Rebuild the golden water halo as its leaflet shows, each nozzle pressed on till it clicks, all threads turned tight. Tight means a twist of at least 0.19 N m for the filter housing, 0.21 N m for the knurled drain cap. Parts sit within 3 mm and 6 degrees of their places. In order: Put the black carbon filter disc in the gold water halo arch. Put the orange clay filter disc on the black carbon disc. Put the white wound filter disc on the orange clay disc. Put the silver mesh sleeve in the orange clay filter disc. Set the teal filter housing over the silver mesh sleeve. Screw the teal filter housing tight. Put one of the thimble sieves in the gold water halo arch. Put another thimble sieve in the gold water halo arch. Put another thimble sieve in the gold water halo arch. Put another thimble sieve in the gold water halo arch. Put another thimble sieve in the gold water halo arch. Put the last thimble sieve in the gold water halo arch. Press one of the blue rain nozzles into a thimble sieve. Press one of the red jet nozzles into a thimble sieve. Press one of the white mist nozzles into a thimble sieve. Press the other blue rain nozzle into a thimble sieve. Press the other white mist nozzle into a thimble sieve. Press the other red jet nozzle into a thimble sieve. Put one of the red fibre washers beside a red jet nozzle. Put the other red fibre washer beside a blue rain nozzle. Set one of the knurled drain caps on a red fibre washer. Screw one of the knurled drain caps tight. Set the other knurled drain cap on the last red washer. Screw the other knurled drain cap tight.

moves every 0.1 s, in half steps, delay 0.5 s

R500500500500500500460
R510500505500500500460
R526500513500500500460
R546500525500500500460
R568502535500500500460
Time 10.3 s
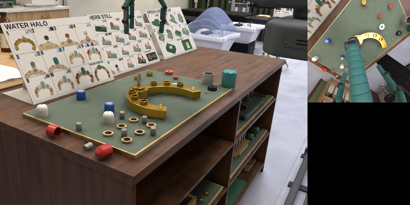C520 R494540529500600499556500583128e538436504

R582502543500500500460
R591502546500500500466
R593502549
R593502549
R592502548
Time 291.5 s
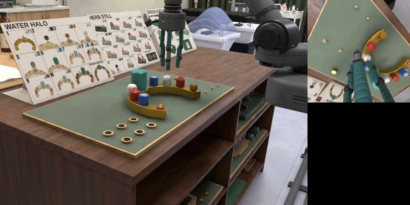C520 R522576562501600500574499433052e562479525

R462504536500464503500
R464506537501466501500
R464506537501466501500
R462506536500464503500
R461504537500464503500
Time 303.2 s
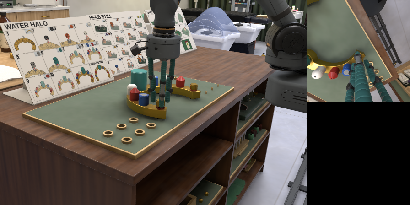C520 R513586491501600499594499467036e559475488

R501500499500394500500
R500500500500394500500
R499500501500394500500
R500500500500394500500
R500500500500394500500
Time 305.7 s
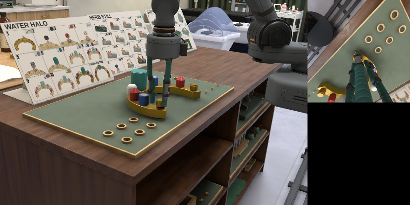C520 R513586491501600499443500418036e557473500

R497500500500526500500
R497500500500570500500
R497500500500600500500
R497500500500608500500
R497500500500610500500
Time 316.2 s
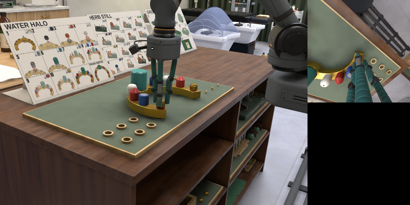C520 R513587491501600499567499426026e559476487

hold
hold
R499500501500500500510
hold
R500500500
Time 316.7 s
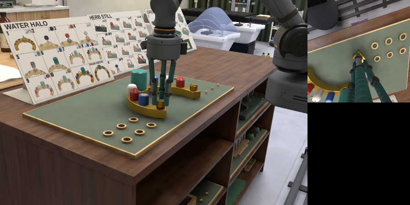C520 R513587491501600499485499401026e560478485

hold
R501500499500492500500
R501500499500456500500
R500500500500418500500
R500500500500400500500
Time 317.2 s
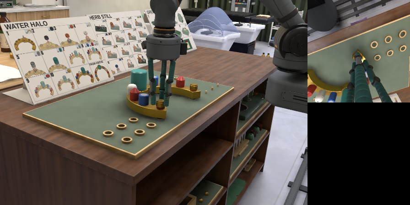C520 R513587491500600499482499402031e560478485

R500500500500398500500
R500500500500398500500
R500500500500398500500
R500500500499398501500
R500500500499398501500
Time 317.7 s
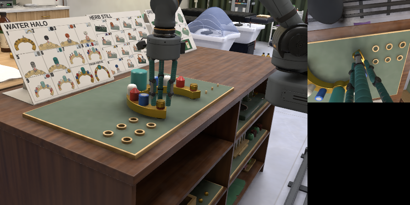C520 R513587491501600499515499401036e560477486

R500500500500398500500
R500500500500398500500e497500503
R500500500499398499500
R500500500499398501500
R500502500499398501500
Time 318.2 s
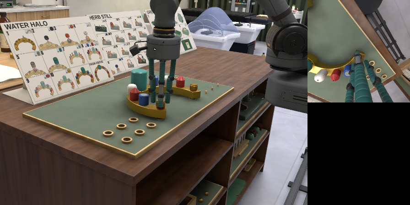C520 R513587491501600499590499457036e559475488

R500500500500398500500
R500500500500398500500
R500500500500398500500
R500500500500398500500
R500500500500398500500
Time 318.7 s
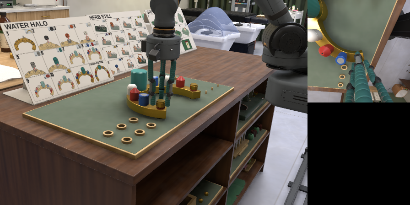C520 R513587491501600499586500551036e558474489

R500500500497398500500
R500500500497398500500
R500500500500398500500
R499500499500398500500
R499500499500398500500
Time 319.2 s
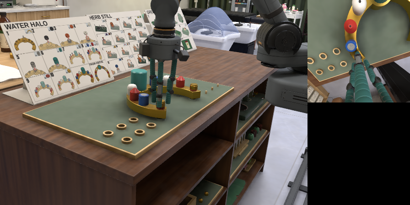C520 R513587491501600500506500600036e557473492

R500500500499400501500
R501500501499398501500e501500504
R500500500500398500500
R499500499500398500500
R500500500500398500500
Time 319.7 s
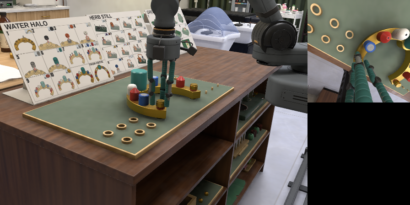C520 R513587491501600499421501561036e557473495

R500500503499398501500
R500500500499406501500
R500500500500442500500
R500500500500480500500
hold
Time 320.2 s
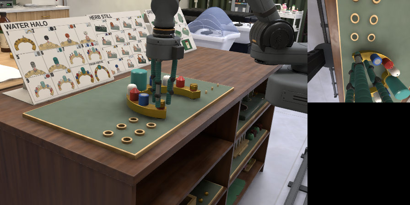C520 R513587491501600499405501469036e556473497

hold
R500500500500500500485
R501500501500508500500
R501500501500546500500
R500500500501588499500
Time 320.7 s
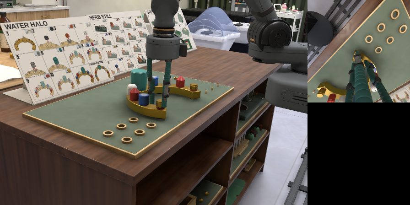C520 R513587491501600499444500417036e556473500

R499500501501606499500
R499500501500610500500
R499500501500610500494
R499500501501608499500
R499500501501608499500
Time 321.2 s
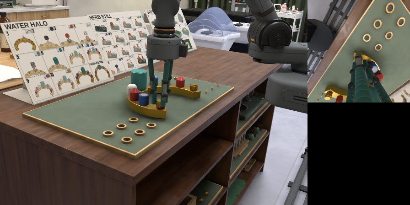C520 R514587491501600499432500427027e556473499

R499500501500610500500
R499500501500610500500
R499500501500608500500e503502483
R499500501501608499500
R499500501501610499500
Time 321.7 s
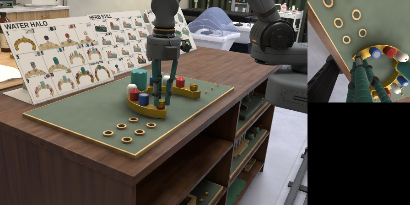C520 R514587491501600499405501530026e556473497

R499500501500610500500
R499500501500608500500
R499500501500608500500
R499500501501610499500
R500500503501610499500
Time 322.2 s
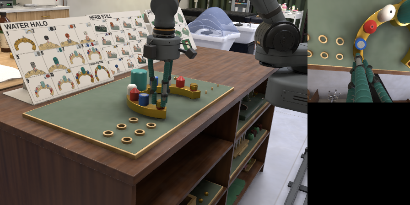C520 R514587491501600499478501598026e557474493

R500500503501608499500
R500500503500608500500
R500500503501610499500
R500498503501610499500
R500498503503608500500
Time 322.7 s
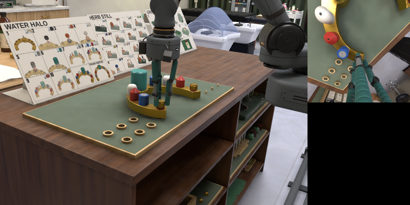C520 R513587491501600499573500568026e557474491

R500498503503608500500
R500498503501610499500
R500498503501610499500
R500498503501610499500
R500498503501608499500
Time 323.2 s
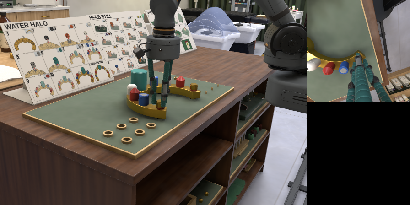C520 R513587491501600498596498471026e558475489

R500498503501600499500
R500498503501564499500
hold
hold
hold
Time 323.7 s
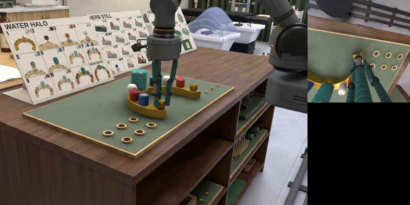C520 R513587491501600498523498403026e559477487

R500498503501500499510
hold
hold
R501502499500498500500
R500502497500474500500
R501500499500430500500
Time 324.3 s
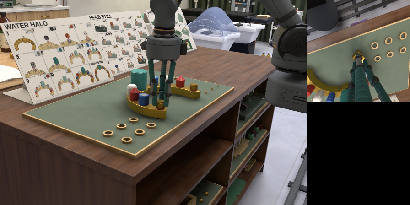C520 R513587491501600499485499401026e560477486

R500500500500400500500e500498500
R500500500499392501500
R500500500499392501500
R500500500500390500500
R500500500500390500500
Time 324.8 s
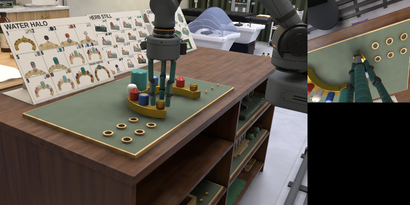C520 R513587491501600499492499400036e559477486

R500500500499392501500
R500500500497392500500
R500500500500392500500
R500500500500392500500
R501500499497390500500
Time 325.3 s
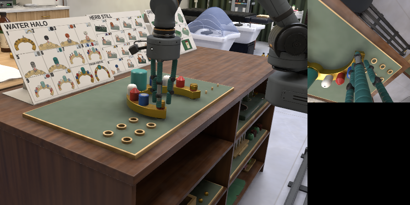C520 R513587491501600499580499440036e559476487

R500500500497390500500
R499500501499392501500
R499500499500392500500
R500500500500392500500
R500500500500392500500e498500507
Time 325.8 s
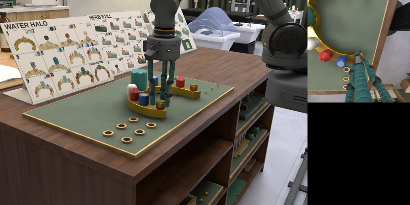C520 R513587491501600500592499538036e558475489

R500500500497390500500
R500500500497390500500
R499500501500392500500
R500500500500392500500
R501500499500392500500
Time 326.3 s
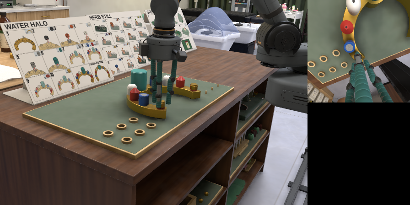C520 R513587491501600500514500599036e557474492

R500500500499392501500
R500500500499390501500e498498507
R500500500500390500500
R499500499500390500500
R499500501500392500500
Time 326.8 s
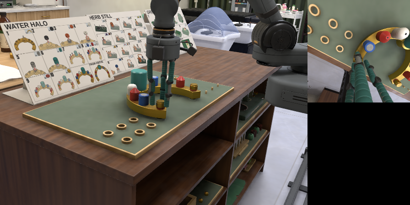C520 R513587491501600500421501562036e557473495

R500500503499392501500
R500500500497416500500
R501500499500460500500
hold
R500500497500500500500
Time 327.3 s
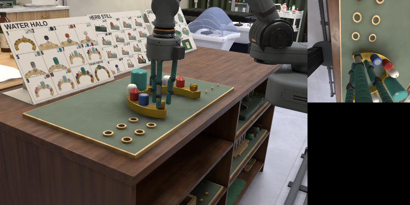C520 R513587491501600500407501463036e556473498

R500500500500500500485
hold
hold
hold
hold
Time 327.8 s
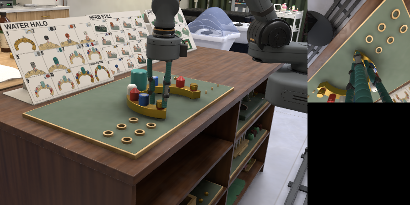C520 R514587491501600499444500417036e556473500

hold
R499500501500524500493
R499500501500566500504
R499500501500596500500
R499500501499604499500
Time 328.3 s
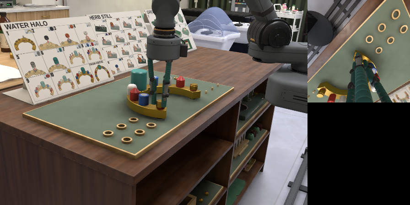C520 R514587491501600499444500417027e556473500

R499500501499604499500
R499500501501604499500e500500483
R499500501501604499500
R499500501501604499500
R499500501500604500500
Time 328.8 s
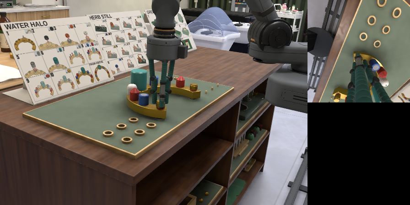C520 R514587491501600499414500449026e556473499

R499500501500604500500
R499500501501604499500
R499500501501604499500
R499500501500604500500
R499500501500604500500
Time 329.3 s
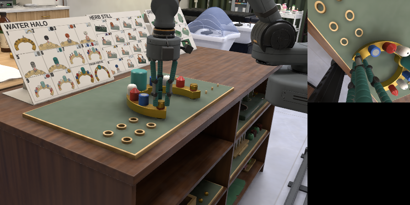C520 R514587491501600499406501535026e556473496

R499500501501604499500
R499500501501604499500
R499500501500604500500
R500500503500604500500e508506485
R500500503501604499500
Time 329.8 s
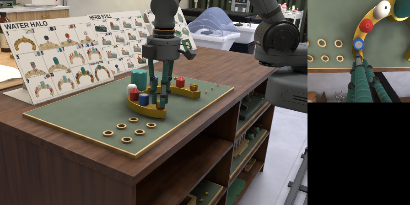C520 R514587491501600499478501598026e557474493

R500500503503606500500
R500500503503606500500
R500500503501604499500
R500500503501604499500
R500500503501604499500
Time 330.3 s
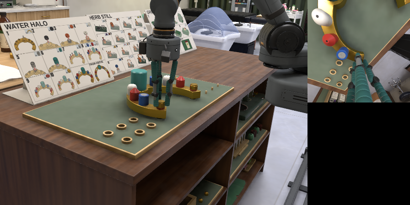C520 R513587491501600498577500564026e558475490

R500500503501604499500
R500500503501604499500
R500500503501580499500
R500500503501540499500
hold
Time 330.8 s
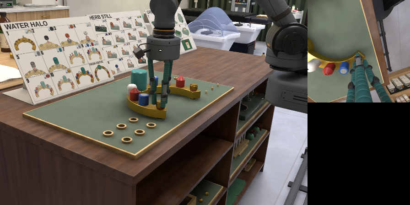C520 R513587491501600499595498470026e558476488

hold
R500500503501524501500
R500500503501544501500
R500500503500534500500
hold
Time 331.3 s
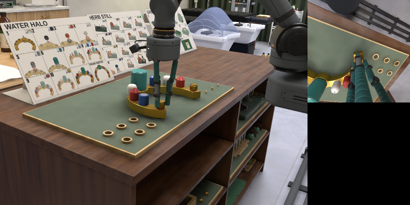C520 R513587491501600499550498414027e559477486

hold
R500500503500526500500
R500500503501546499510
R500500503501536499500
hold
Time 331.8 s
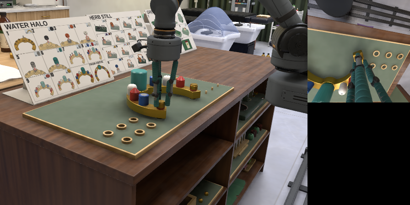C520 R513587491501600499532499405027e559477486

hold
R500496497
R500482497
R500468500500500500540
R500454500500500500540
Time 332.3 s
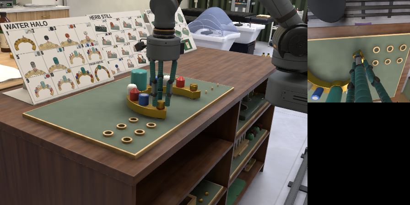C520 R513587491501600499510499400032e559478486

R501444499500500500540
R503428500500500500540
R500414500500500500540
R500414500499500499540
R500426500499500499540
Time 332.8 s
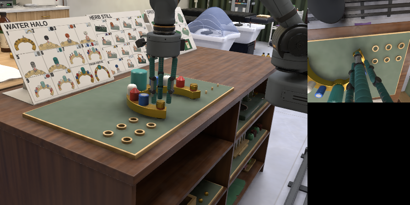C520 R513584491501600499509499400038e561476485

R500448500500500497540
R500466500500500497540
R500484500500500500533
R500496500500500500500
hold
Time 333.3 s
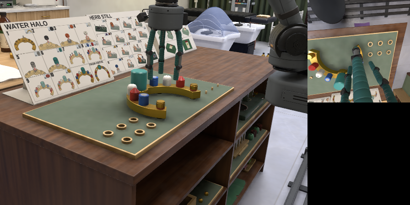C520 R513563491500600499509499400077e569470485

hold
hold
hold
hold
hold
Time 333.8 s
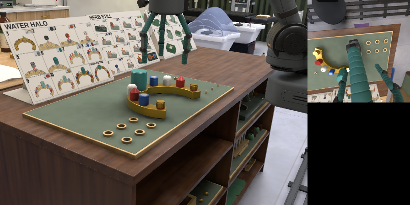C520 R514555491501600499509499400122e571469486

hold
hold
hold
hold
hold
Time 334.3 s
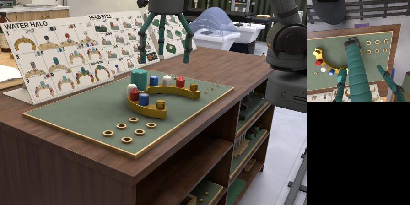C520 R513555491501600499509499400128e571469486

hold
hold
hold
hold
hold
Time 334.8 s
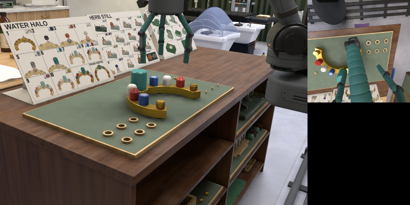C520 R513555491501600499509499400128e571469486

done
